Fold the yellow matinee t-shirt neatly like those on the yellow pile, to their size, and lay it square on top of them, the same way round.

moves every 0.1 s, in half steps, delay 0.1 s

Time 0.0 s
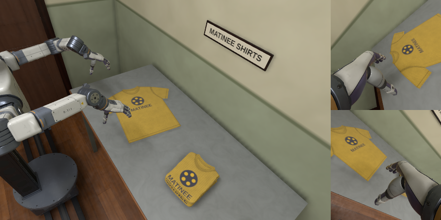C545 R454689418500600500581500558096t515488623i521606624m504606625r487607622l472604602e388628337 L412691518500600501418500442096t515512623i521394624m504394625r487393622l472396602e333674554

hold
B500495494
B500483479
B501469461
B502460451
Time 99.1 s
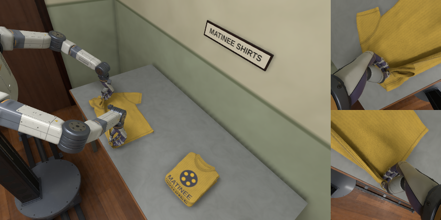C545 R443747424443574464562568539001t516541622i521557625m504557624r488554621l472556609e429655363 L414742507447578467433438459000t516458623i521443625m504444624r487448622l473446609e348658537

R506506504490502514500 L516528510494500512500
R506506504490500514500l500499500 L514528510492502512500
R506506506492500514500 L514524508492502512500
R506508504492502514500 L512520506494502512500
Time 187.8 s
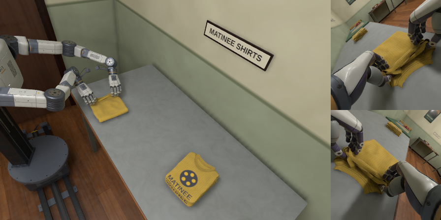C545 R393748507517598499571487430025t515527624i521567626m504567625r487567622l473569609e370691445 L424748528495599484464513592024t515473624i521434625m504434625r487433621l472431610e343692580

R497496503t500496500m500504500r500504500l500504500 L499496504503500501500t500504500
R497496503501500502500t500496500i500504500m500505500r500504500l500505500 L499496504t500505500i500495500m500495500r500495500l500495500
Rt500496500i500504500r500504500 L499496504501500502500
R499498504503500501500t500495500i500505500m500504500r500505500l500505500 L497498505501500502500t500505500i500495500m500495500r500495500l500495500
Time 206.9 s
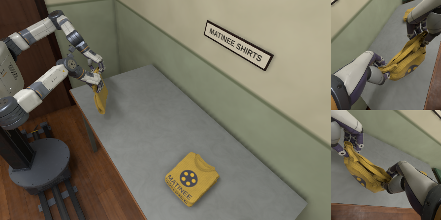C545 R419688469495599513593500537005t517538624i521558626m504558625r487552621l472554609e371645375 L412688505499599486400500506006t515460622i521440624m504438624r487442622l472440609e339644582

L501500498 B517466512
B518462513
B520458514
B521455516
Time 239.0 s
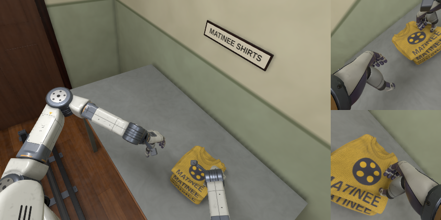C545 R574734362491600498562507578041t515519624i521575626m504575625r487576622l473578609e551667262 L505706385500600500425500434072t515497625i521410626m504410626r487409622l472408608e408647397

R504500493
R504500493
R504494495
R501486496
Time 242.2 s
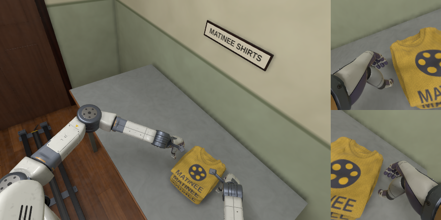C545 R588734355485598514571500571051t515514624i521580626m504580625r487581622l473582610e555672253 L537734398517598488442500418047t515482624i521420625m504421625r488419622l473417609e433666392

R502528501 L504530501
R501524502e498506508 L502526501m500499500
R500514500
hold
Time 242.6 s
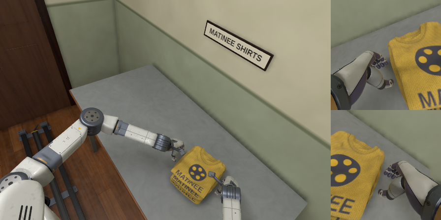C545 R589739355485598514571500571051t515514624i521580626m504580625r487581622l473582610e554673254 L538739398517598488442500418052t515486625i521420626m504419625r488419622l473417609e435669392

hold
L500500500
hold
R497502503 L503502497
R494502505 L506500493
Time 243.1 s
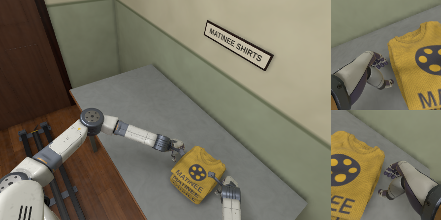C545 R589739355485598515571500570051t515514624i521580626m504580625r487581622l473582610e554673254 L538739398517598488442500418052t515487625i521420626m504419625r488419622l473417609e435670392

R491502508 L509500492
R491500508 L511500493
R489500509 L511500493
R489500509 L511500493
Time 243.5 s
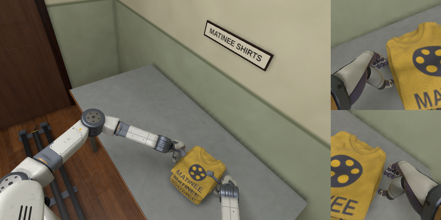C545 R587739357485598514571500570051t515514624i521580626m504580625r487581622l473582610e554673255 L540739397517598488442500418052t515487625i521420626m504419625r488419622l473417609e437670391

R489498509 L511498491
R489498507 L511498491
R489498507 L509498492
R491498508 L506498493e507492496
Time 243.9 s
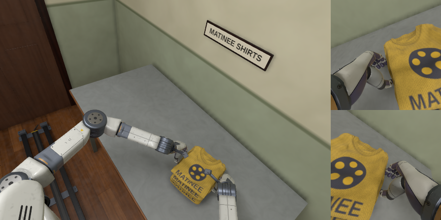C545 R585739358485598514571500570051t515514624i521580626m504580625r487581622l473582610e554673256 L542739395517598488442500418052t515487625i521420626m504419625r488419622l473417609e439670390

R494496507 L506496495
R494496505 L506496495
hold
hold
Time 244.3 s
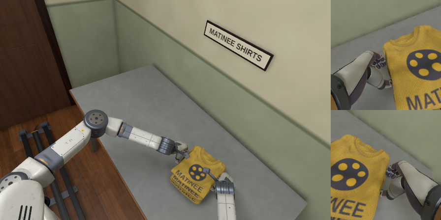C545 R584738360485598515571500570051t515514624i521580625m504580625r487581622l473582610e553673257 L543738394517598488442500418052t515487625i521420626m504419625r488419622l473417609e440669389

hold
hold
R505500497 L497500503
R509502492t501499500 L491500508
R514502489 L488500511
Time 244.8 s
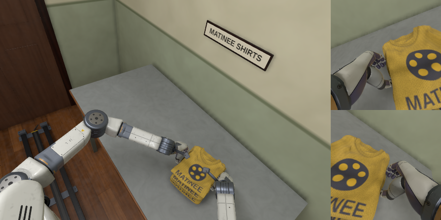C545 R584738359485598514571500571051t515514624i521580626m504580625r487581622l473582610e553673256 L542738395517598488443500418052t515487625i521420626m504419625r488419622l473417609e439669390

R514500487 L486500511
R516498488 L484500512
R514500487 L483500514
R514500489 L488500511
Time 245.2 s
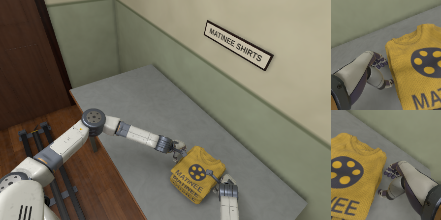C545 R587738356485598514571500571052t515513624i521580626m504580625r487581622l473582610e554673254 L539738397517598488442500418052t515487625i521420626m504419625r488419622l473417609e436669391

R511500491 L491500510
L494500505
hold
hold
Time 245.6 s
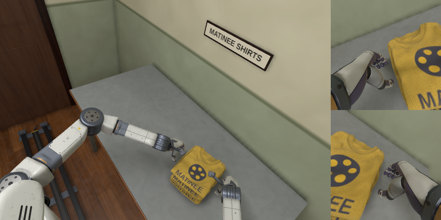C545 R589738355485598515571500571052t515513624i521580626m504580625r487581622l473582610e554674253 L538738398517598488442500418052t515487625i521420626m504419625r488419622l473417609e435669392

hold
R492502493 L494502492
R483504487 L489504482
R478504483e506490479 L485504475
R476502482e506486481 L485502475e492492506
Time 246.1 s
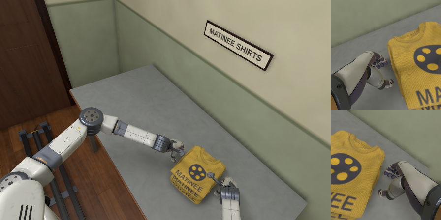C545 R586739354485598514571500571052t515513624i521580626m504580625r487581622l473582610e555673251 L536739396517598488442500418052t515487625i521420626m504419625r488419622l473417609e433669393

R479502486 L488502478
R483500489 L496502480
R487502494 L503504484
R489500503 L508500486
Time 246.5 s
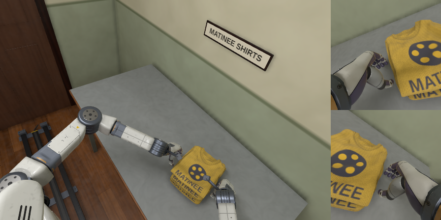C545 R582739351486598515571500570052t515513624i521580626m504580625r487581622l473582610e556671247 L534739391517598488443500418052t515487625i521420626m504419625r488419622l473417609e433668393

R489500507 L509498490
R487498509 L509498492
R489498507 L509498492
R489498507 L509498490
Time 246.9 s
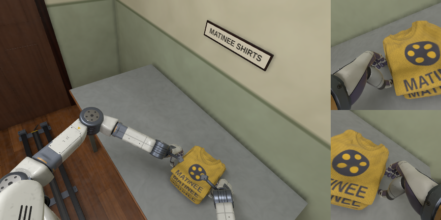C545 R580739352485598514571500571052t515513624i521580626m504580625r487581622l473582610e556671248 L536739389517598488443500418052t515487625i521420626m504419625r488419622l472417609e435668392

R492498506 L509498492
R492498506 L508498494
R494498507 L506498495
R496498505 L505498497
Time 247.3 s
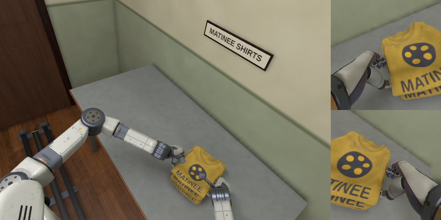C545 R578738353485598515571500570052t515513624i521580626m504580625r487581622l473582610e555671249 L538738388517598488442500418052t515487625i521420626m504419625r488419622l472417609e436668391

R497498503
Rt500501500 L502500499
hold
hold
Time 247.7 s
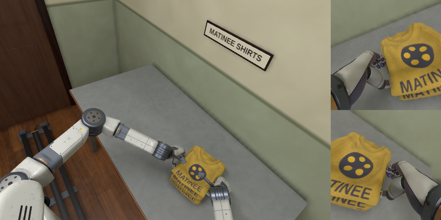C545 R578738354485598514571500571052t514513624i521580626m504580625r487581622l473582610e555671250 L538738387517598488442500418052t515487625i521420626m504419625r488419622l473417609e437669391

R504500499 L497500503
R509500498t501500500 L494500507
R512500495 L491500510
R512500493 L490500512
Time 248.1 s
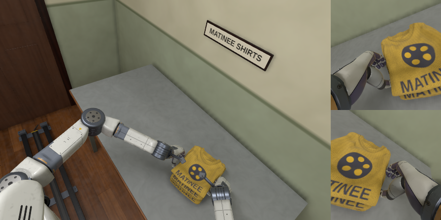C545 R579738353485598514571500571052t515513624i521580626m504580625r487581622l473582610e555671249 L537738388517598488442500418052t515487625i521420626m504419625r488419622l473417609e436669391

R514500489 L488498513
R514500487 L486500511
R515500486 L484500512
R515500484t500498500i500502500m500502500r500502500l500503500 L482500511t500502500i500498500m500498500r500498500l500498500
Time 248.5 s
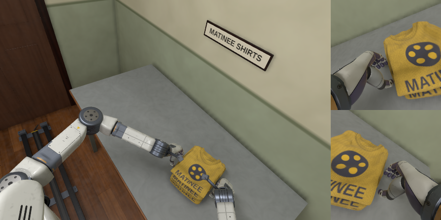C545 R582738351485598514571500570052t515513624i521580626m504580625r487581622l473582610e556671247 L535738391517598488442500418052t515487625i521420626m504419625r488419622l473417609e433669393

R516496480 L478496512e478490510
R515492477t500494500i500506500m500506500r500506500l500505500 L476490512t500506500i500494500m500495500r500495500l500495500
R513478470l500502500 L469478512m500495500l501498500
R510466467t500495500i500505500m500505500r500505500l500503499 L466468509t500505500i500495500m500495500r500495500l500496500
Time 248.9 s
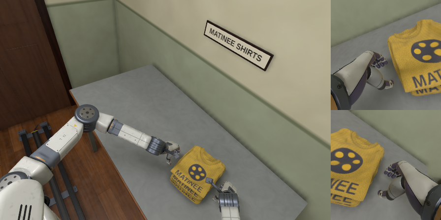C545 R585736346485598515571500571061t515509624i521585626m504585625r487586622l472588610e557670243 L529736393517598488442500418061t515491625i521415626m504415625r488415622l472412609e427666395

R511454464t500495500i500505500m500505500r500505500l500505499 L461456505t500505500i500495500m500495500r500495500l500497499
R507450461t500495500i500505500m500505500r500505500l500506498 L458450500t500506500i500494500m500495500r500494500l500496499
R506448460t500493500i500506500m500506500r500506500l500506498e503472455 L460446494499502502500t500507500i500494500m500494500r500494500l500494498e458464508
R504452459497500497500m500505500r500505500l500503499e500472458 L461452491501504502500t500506500i500495500m500494500r500494500l500494498
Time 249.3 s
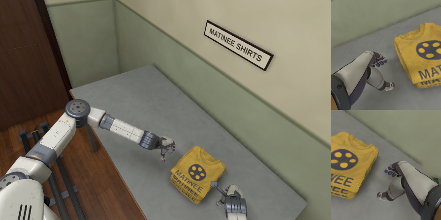C545 R587726338486598515571500570073t515503624i521591626m504591625r487592622l472593608e557666234 L521726394517598488442500418074t515498625i521408626m504409625r488408622l473407608e419661398

R499454460495500494500t500494500i500506500m500506500r500506500l500504498e499472462 L462454487505508506500t500506500i500495500m500494500r500494500l500495498
R495456461493498496500t500495500i500505500m500505500r500505500l500504498e498472466 L463456485504510507500t500506500i500494500m500494500r500494500l500495498
R491456460493498496500t500494500i500506500m500506500r500506500l500505498 L461456482504510507500t500505500i500495500m500495500r500495500l500496498
R489456459493500494500t500495500i500504500m500505500r500505500 L462458480504510507500t500505500i500495500m500494500r500494500l500495498
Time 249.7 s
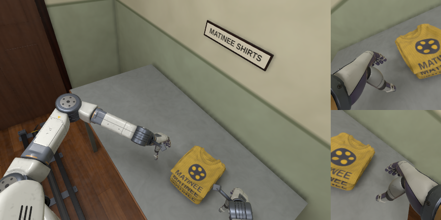C545 R586717330489599511570500571088t515495624i521598626m504598625r487599622l472599605e557660226 L513717391513599490437500422090t515506625i521401626m504401625r488401622l473402606e411655398

R487458459495500494500t500496500i500504500m500505500r500505500l500503498 L462460480506510508500r500496500
R487462461495500496500t500496499i500504499m500505500r500505500l500504498 L466460480505510506500t500504499i500496499m500495500r500496500l499496498
R485466464495498496500 L468464480503508505500m500497500
R484468468495498496500t500497499i500503499m500504500r500503500 L470468481503506505500t500503499i500497499m500497500r500497500l500497499
